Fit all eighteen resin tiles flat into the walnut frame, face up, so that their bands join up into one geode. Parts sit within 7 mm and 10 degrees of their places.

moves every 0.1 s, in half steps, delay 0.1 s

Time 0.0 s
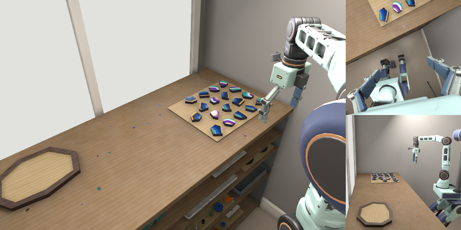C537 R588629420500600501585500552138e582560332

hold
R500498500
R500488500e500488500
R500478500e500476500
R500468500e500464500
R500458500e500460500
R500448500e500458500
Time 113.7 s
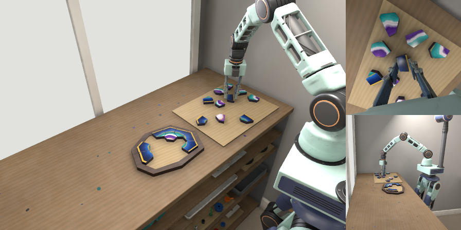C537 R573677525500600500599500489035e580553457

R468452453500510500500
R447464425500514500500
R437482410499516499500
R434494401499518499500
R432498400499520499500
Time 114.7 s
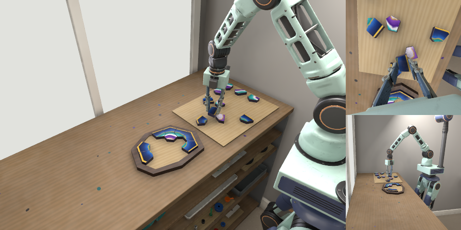C537 R543668481500600500591500458036e566534427

R432500403500524500500
R432500400500524500500
R432500400499524501500
R432500403499522501500
R432500403500520500500
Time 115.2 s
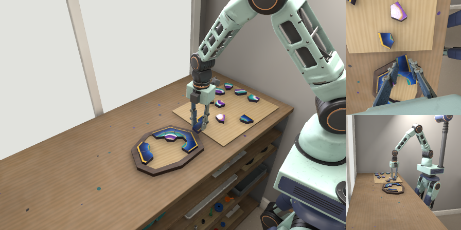C537 R524668454500600500579500439036e559532409

R431500401500520500500
R432502403499518501500
R443508418499512501500
R459514442500506500500
R475516465500504500500
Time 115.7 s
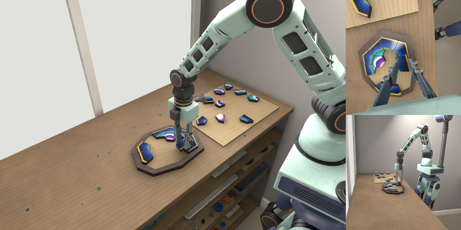C537 R507670429500600500569500428036e553533393

R488514483499502501500
R496508496
hold
hold
hold
hold
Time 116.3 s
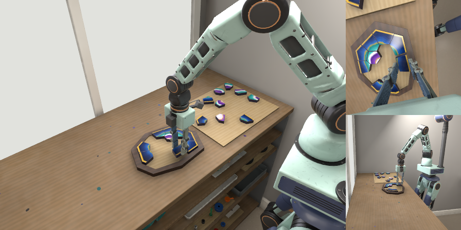C537 R505672426499600500568500427036e550535391

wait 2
R500502500
R500506497
R498508496
R500510497
R500512500
R501512501
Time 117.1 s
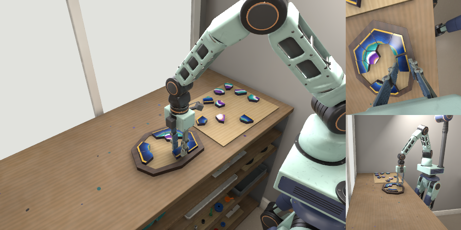C537 R505674425499600500568500427036e550536391

R500510500
R503510500
R503510500
R504510501
R503508500
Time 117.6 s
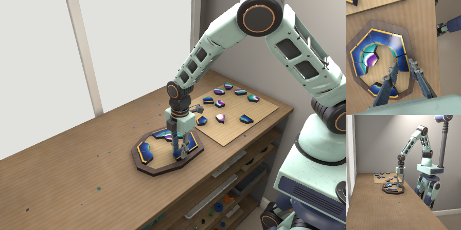C537 R505677426499600500568500427036e548538391

R503504500
hold
hold
R501502499501500499522
hold
hold
